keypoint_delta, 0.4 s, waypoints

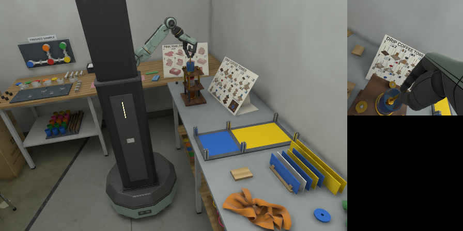R 78 533 1576, -1 100 3, 100 1 1, 0, tips 19 46 148, 22 68 150, 8 54 76, -14 51 68. Base. Camera 885, -4 54 84, 100 7 0

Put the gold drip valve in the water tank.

R500507500496501500505501500t502512496i502488496m500500500r500500500 B500500500
